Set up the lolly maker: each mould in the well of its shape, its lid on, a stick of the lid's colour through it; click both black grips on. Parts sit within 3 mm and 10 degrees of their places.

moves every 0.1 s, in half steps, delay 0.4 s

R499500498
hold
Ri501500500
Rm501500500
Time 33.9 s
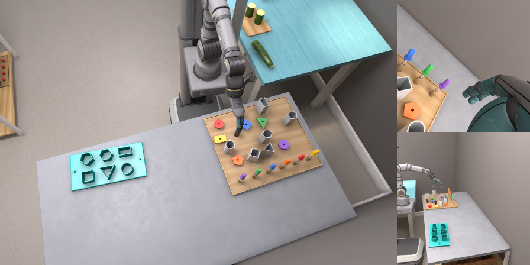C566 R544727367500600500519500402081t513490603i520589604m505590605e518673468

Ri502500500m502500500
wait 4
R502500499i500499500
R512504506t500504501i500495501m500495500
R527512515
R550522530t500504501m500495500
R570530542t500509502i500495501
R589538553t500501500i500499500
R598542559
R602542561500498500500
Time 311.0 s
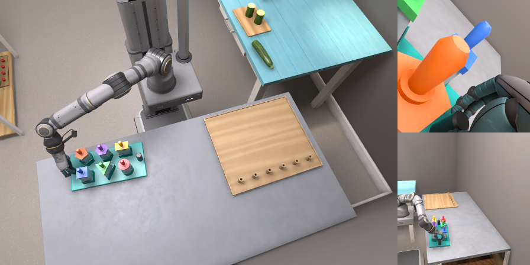C566 R372779327501600495523495403017t512524604i522553606m506554605e428714392

Rt499500500i500499500m500499500
R500504500t500499500i500501500m500501500
Rt500499500i500502500m500502500
R501492502506500501500t500499500i500502500m500502500
R501478502508500501500t500498500i500503500m500503500
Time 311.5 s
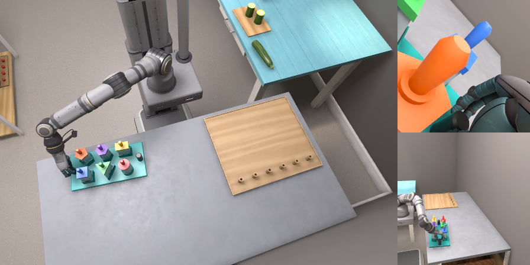C566 R372779327501600495523495403018t512523604i521553606m506554605e428714392

R503468500508500501500t501495500i500508500m500506500
R503468500t501496500i499506499m500504499
R503478500t501498500
R500488500i499500500
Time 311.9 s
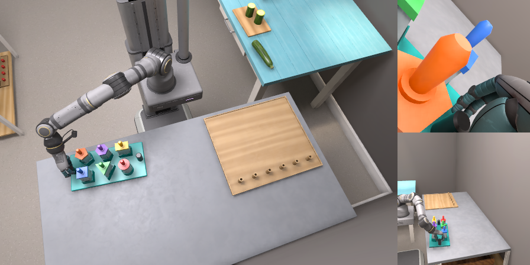C566 R372778327501600497523497403023t511521604i522555606m506557606e428714392

hold
hold
R502498499
Rt500502501i500496500m500498501
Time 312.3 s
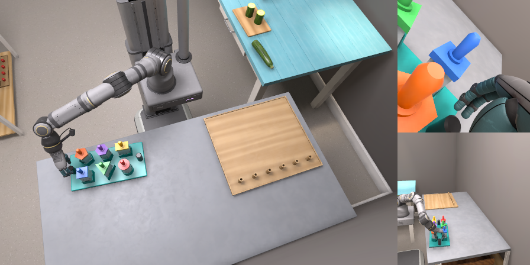C566 R372774327500600500523500403032t512517604i521561605m506561605e429713393

Rt500504501i500494500m500496501
Rt500505500i500494499m500495500
Rt500506500i500494500m500494500
Rt500506500i500495500m500494500
Ri500495500m500495500
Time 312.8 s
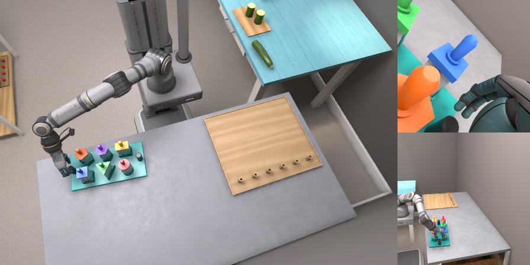C566 R372773327500600500523500403031t512517604i520560606m506561605e429713393

Rt500505500i500494500m500494500
Rt500506500i500494500m500494500
Rt500506500i499494500m499494500
Rt500506500i499494500m499494500
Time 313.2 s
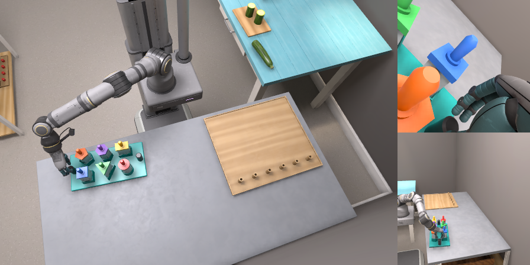C566 R372773327500600500523500403016t513524605i520552606m506553606e429713393

Rt500506500m500494500
Rt500503499i500498499m500499499
Rt500507497i499496498m500497498
R500506500t501511496i499494498m499495497
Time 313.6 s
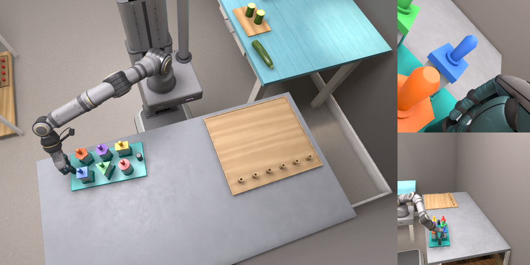C566 R372773327500600500523500403003t513531605i520545606m505546606e429713393

R500514500i499495498
R502520499t501504499i499498499m500498499
R500522500t501505498i499498499m500498499
R500528500t501510496i498495498m500495498
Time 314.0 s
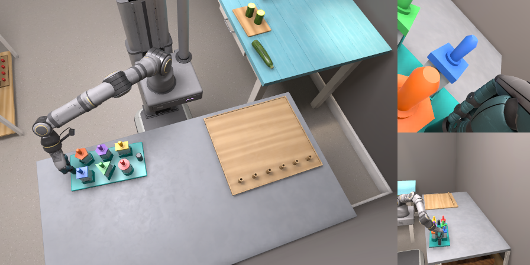C566 R372773327500600500523500403000t513535604i520542605m505543605e429713393

R500532500t502513495i498493497m500494497
hold
hold
R500524500
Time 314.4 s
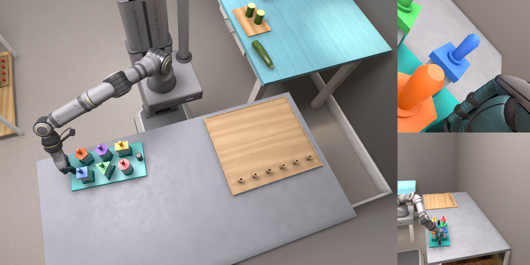C566 R373774327500600499523499403000t512536604i520542605m505542605e428713393

R500516500
R500508500
R500502500
R500500500
hold
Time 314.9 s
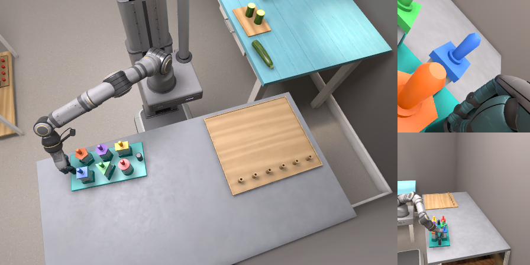C566 R372774327500600499523499403000t512537604i520541605m506541604e428713393

hold
R501488502t501511496i498494498
R502472503t500501499i500503501m500503500
R507444510t500483502i501517502m500518502
R517424519t500470501i502530501m501525501
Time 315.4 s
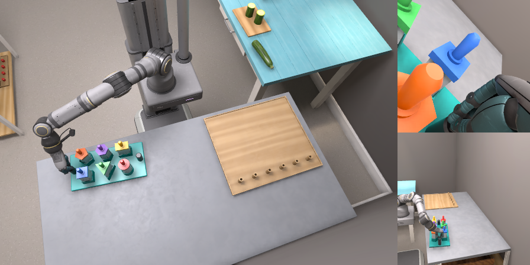C566 R372774327500600500523500403000t513537604i520541605m506541604e428713393

R528410534t500471500i501526499m499526500e542436516
R538408546i499516498
R543412553
R540422552
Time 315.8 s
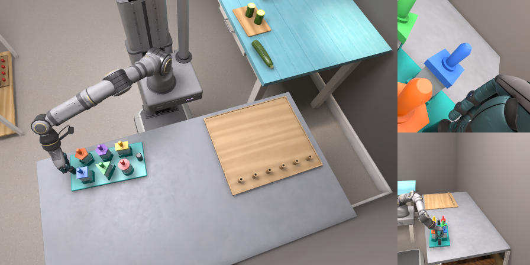C566 R373768328500600500523500403009t513529605i521551607m506552606e429711394

R532438541i499501500
R523458527
R514476515
hold
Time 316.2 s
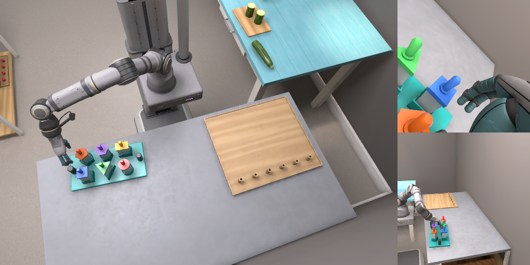C566 R379753336500600499523499403054t513506604i521572605m505572605e437699397

hold
hold
hold
hold
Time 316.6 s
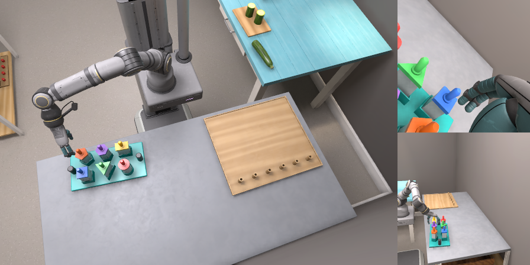C566 R383745341500600500523500403055t513505604i520573605m505573605e442691402

hold
hold
hold
hold
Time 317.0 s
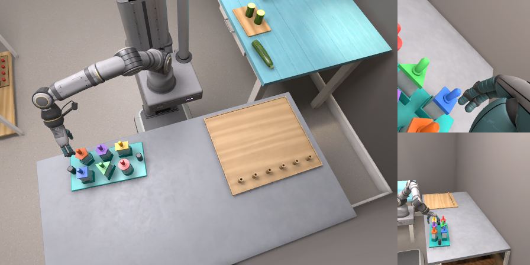C566 R383745341500600500523500403055t513505604i520573605m505573605e443691402

hold
hold
hold
hold
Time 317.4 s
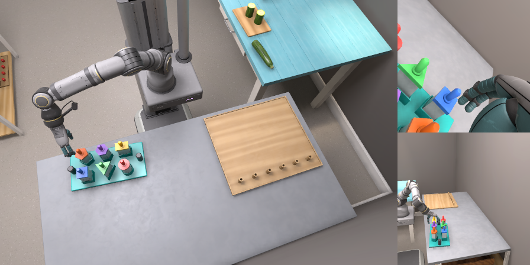C566 R383745341500600500523500403055t513505604i520573605m505573605e443691402

done
